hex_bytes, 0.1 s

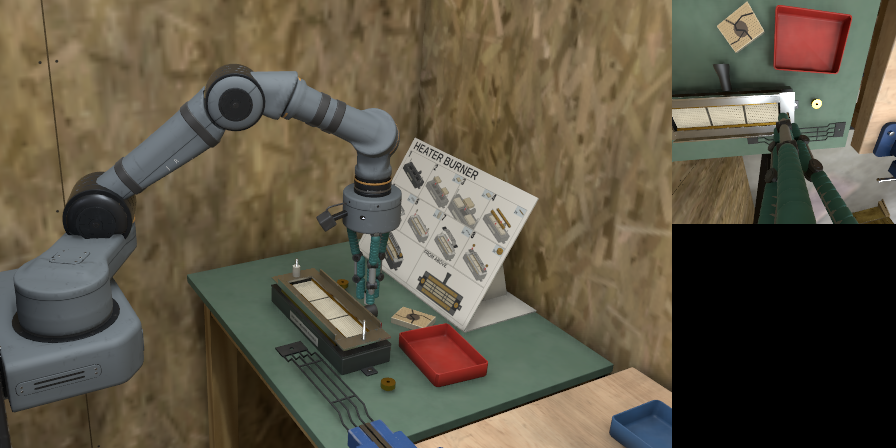R 81 685 1255, 2 100 1, 94 -1 -35, 14. Base. Camera 826, 1 40 92, 100 -3 0

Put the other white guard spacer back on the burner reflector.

7CF7FC845800800800FFF800800800
